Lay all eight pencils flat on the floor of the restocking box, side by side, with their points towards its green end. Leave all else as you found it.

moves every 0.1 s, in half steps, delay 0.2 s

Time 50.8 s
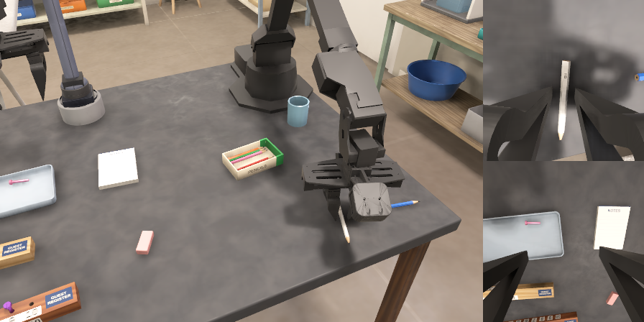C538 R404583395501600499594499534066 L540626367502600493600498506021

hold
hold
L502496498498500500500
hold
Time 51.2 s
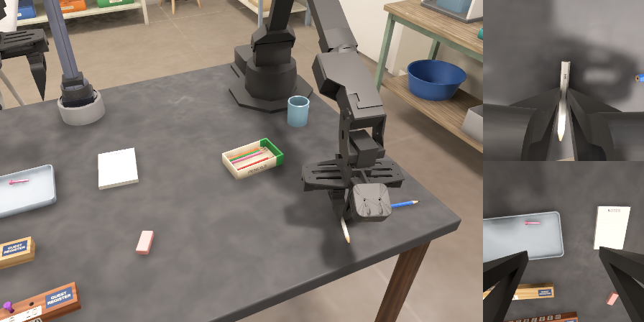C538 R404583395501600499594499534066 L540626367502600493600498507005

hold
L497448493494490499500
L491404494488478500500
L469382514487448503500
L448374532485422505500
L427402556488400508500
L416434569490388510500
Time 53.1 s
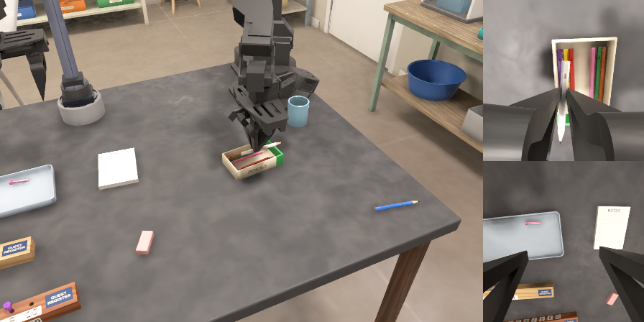C538 R404583395501600499594499534066 L501614402499600494454505589005

hold
L498502502500500500500
hold
hold
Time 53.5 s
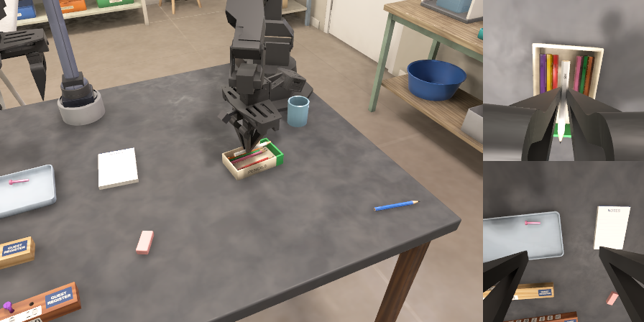C538 R404583395501600499594499534066 L498617405499600493448505585005

L498518502
L498534502500502498500
L497542504
L498538502
L502524492
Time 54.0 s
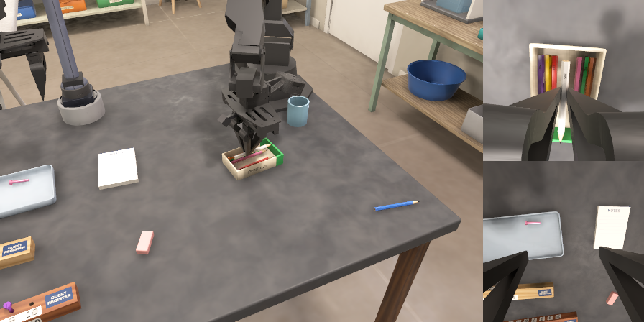C538 R404583395501600499594499534066 L498620406499600494448505585005

L503512484498500500500
L506502483
L504496482
L501494484496500501500
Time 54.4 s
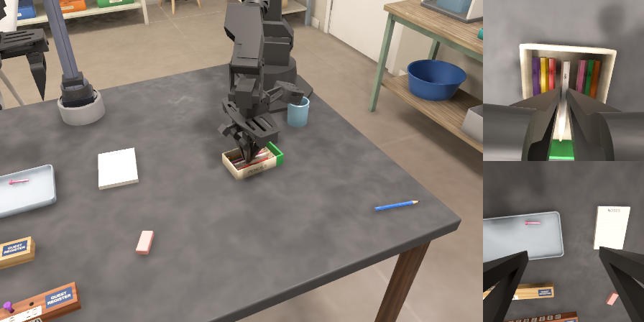C538 R404583395501600499594499534066 L498624405500600495448504585005

hold
L500494488496500501510
L500494488496500501505
hold
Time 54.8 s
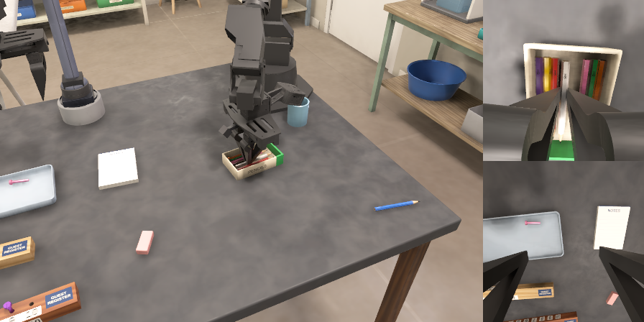C538 R404583395501600499594499534066 L498624405500600495448504585005

hold
L498494489
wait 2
L500458490494500501500
L509426486492500500510
L541406472490504500500
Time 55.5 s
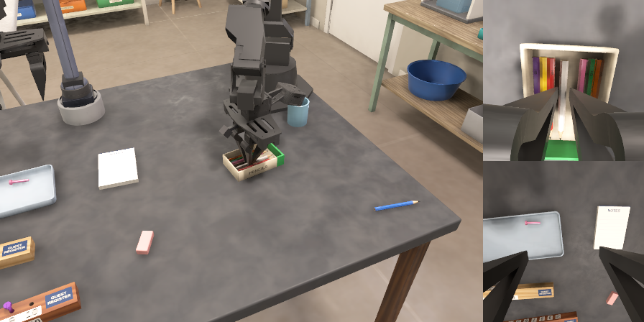C538 R404583395501600499594499534066 L498624405499600494448505585010

L581406453488508498500
L626436436493512496500
L657466422497516495500
L675484416499518496500
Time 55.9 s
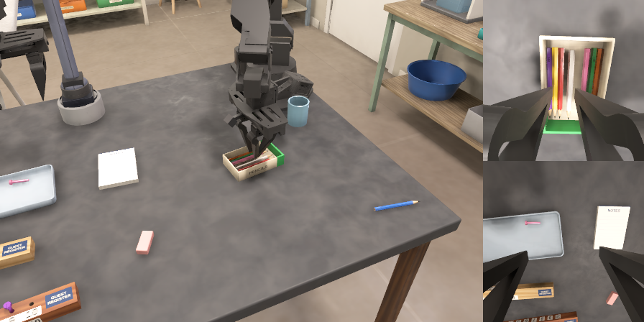C538 R404583395501600499594499534066 L503616403500600494451505587020

L683494415501520494500
L686492412499522496500
L686490412499520496500
L678498418499518496500
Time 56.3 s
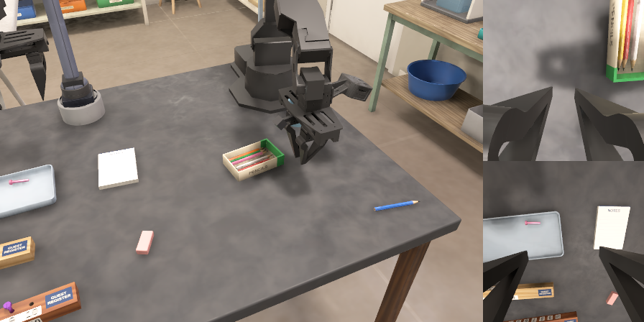C538 R404583395501600499594499534066 L528613391502600494461507592020

L660506427499514496500
L622516443
L582522460496504497500
L546516475
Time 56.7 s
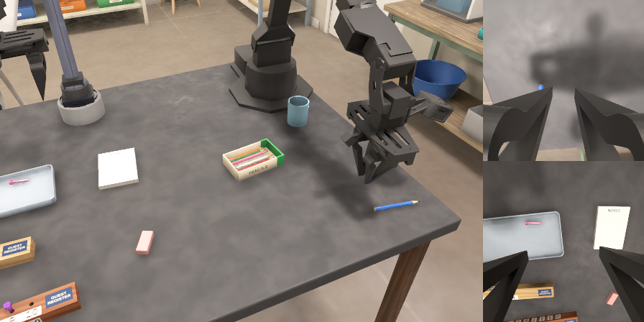C538 R404583395501600499594499534066 L554614379503600494473507596020

L524506484
hold
hold
hold
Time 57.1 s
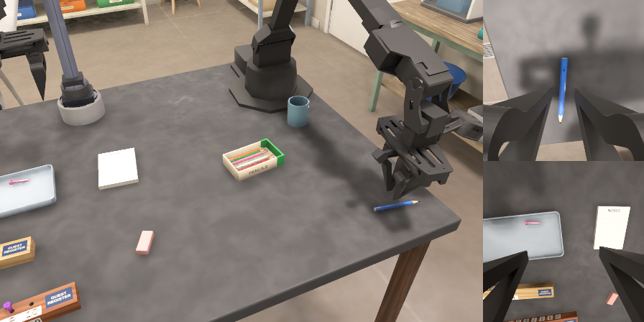C538 R404583395501600499594499534066 L564618375503600495475506597020

L505516495496500499500
L504540499
L504546503498500500500
L503536505
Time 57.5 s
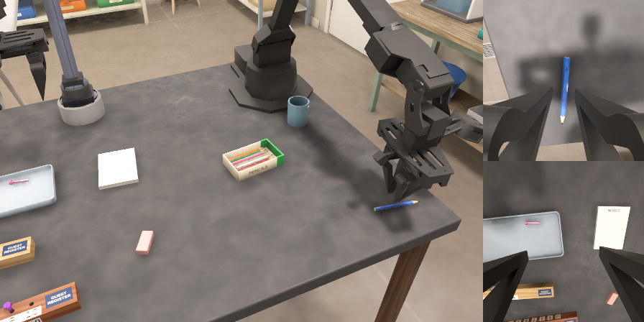C538 R404583395501600499594499534066 L564619374504600494475507597020

L504518503
hold
hold
L502498498500500500479
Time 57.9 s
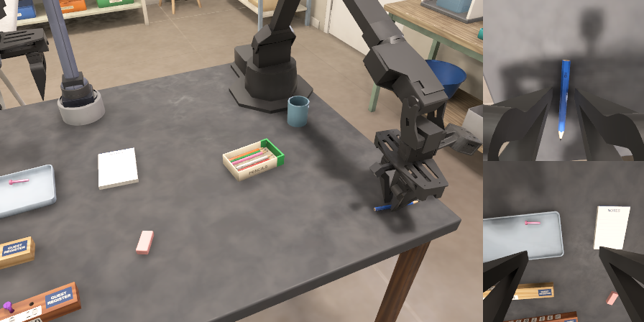C538 R404583395501600499594499534066 L564625375504600494475507597020

hold
hold
hold
L502494498498500500500
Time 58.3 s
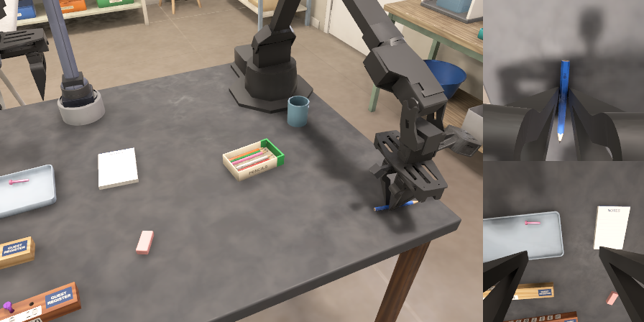C538 R404583395501600499594499534066 L564626375503600494475507597006

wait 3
L499442496495498497500
L489396496491496496500
L452374513488492498500
L412372529486488497500
L371406553490484500500
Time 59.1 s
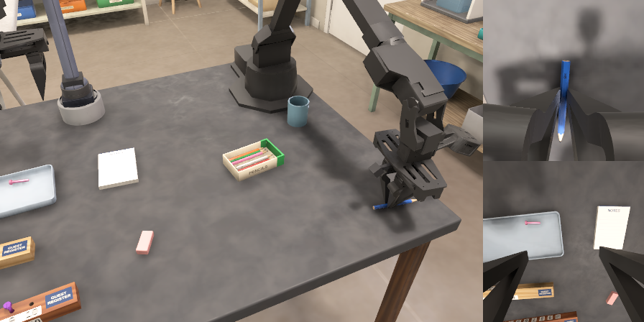C538 R404583395501600499594499534066 L563622376503600496473505596005

L343444568491482502500
L328468573491480502500
L321480575491478504500
L317482575491478504500
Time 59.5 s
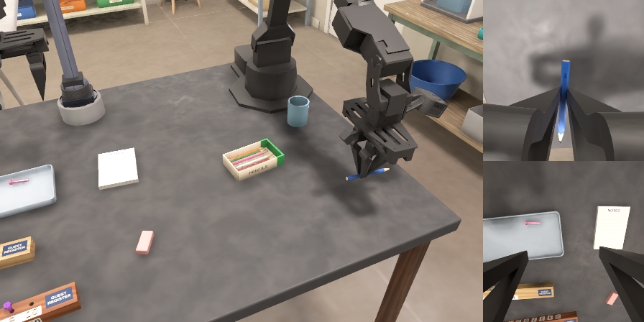C538 R404583395501600499594499534066 L547612383502600494465506593005

L319482575493480505500
L328484573493484507500
L345492566493488505500
L383510553495494503500
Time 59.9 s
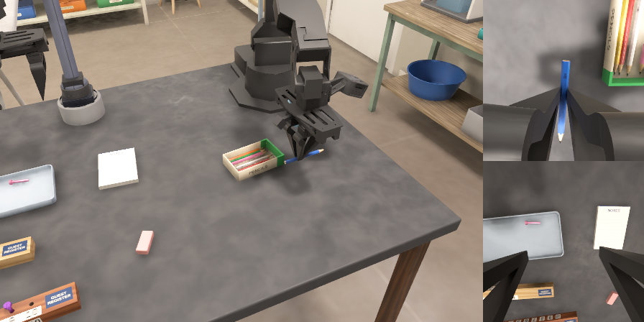C538 R404583395501600499594499534066 L516612397501600494451506587005

L420526541500498502500
L456524524
hold
L493506505
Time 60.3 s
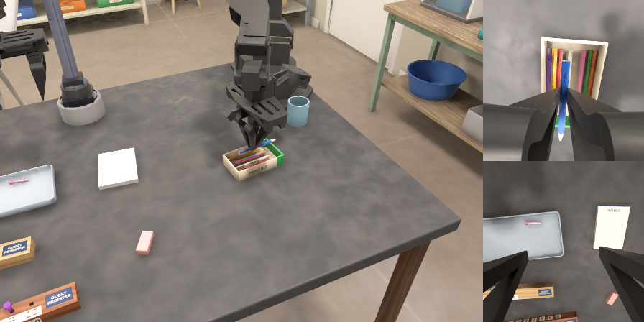C538 R404583395501600499594499534066 L499615405499600494446504584005

L498504502
hold
hold
L500514500
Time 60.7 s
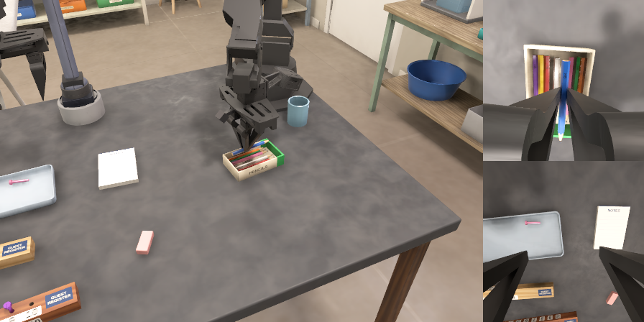C538 R404583395501600499594499534066 L497617406499600494447505585005

L502528500
L502534500
L504532501
L504526499
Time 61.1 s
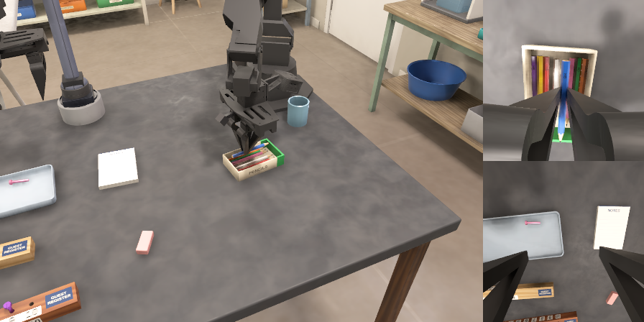C538 R404583395501600499594499534066 L497620406499600494447505585005

L504520499
hold
hold
hold
